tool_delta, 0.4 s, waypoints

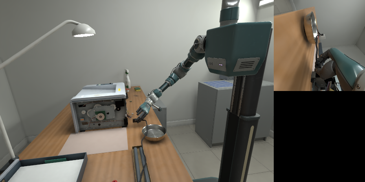R -21 482 900, -71 66 -25, 6 -29 -95, 10, tips 16 32 124, 24 55 126, 5 59 124, -10 43 56, -22 42 51. Camera 530, -2 28 96, 100 5 0

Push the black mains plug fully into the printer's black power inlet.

R499500503492500493490t503548470i492470483m500479489r500499500l500500500
